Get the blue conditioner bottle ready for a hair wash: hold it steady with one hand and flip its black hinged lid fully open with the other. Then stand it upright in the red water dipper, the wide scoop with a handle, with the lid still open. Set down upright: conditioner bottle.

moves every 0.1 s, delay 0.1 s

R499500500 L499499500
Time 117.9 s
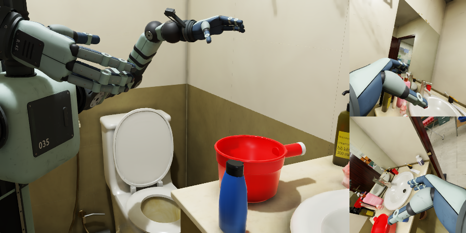C517 R478516370574520564556535425080t513490603i518589604m503590605r489590602e383533332 L535515495534527410412544480081t513510603i518411604m503411605r489410602e461559571

R503505504498500501500
R511513510495499502500
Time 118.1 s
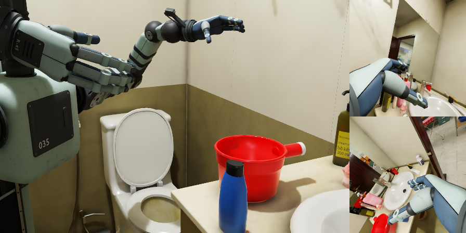C517 R479516370574520564556535425080t513490603i518589604m503590605r489590602e383533332 L535515495534527410412544480081t513510603i518411604m503411605r489410602e461559571

R519521517491499503500
R525528522489499505500
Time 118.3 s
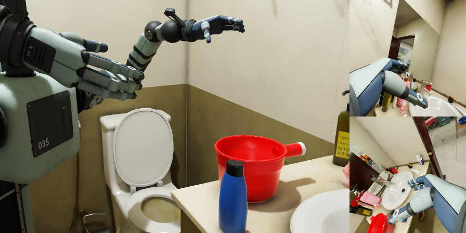C517 R482520373573525564556532424080t513490603i518589604m503590605r489590602e385532332 L535515495534527410412544480081t513510603i518411604m503411605r489410602e461559571

R528532525488499505500 L499500501
R528533526487499505500
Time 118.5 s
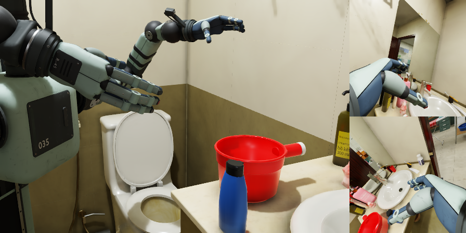C517 R488527378571534562556527421080t513490603i518589604m503590605r489590602e390527333 L535515495534527410412544480081t513510603i518411604m503411605r489410602e461559571

R528533526487499505500
R528532525488499505500
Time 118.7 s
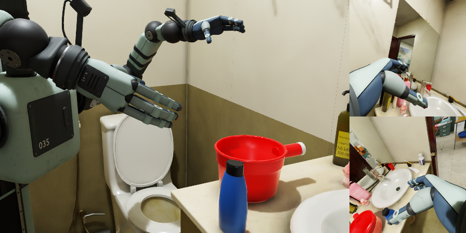C517 R495535383569543559555521420080t513490603i518589604m503590605r489590602e397522335 L535515495533527410412544480081t513510603i518411604m503411605r489410602e461559571

R528533525488499505500
R528533525487499505500e550484524
